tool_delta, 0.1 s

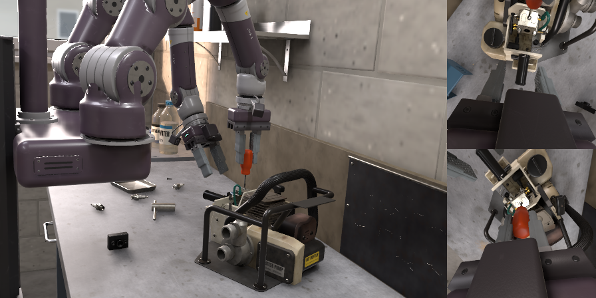R 72 266 1213, 0 100 0, 94 0 35, 25. L -5 318 1285, 42 82 -40, -68 0 -73, 50. Base. Camera 1394, 1 20 98, 100 -5 0

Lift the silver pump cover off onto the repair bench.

R500500501500500554475 L500500500 B500500500
